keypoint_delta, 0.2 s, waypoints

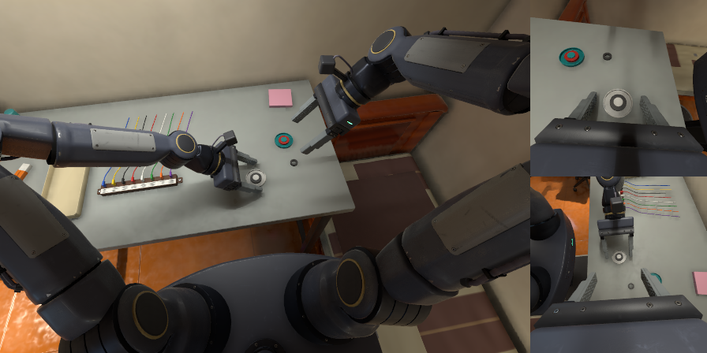R 83 455 372, -62 78 -10, -16 1 99, 80. L -29 611 353, 72 69 12, 17 0 -99, 79. Camera 634, 0 87 50, 100 0 0

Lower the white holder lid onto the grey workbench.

R501501500499498500498498499 L490466499500501488496501512
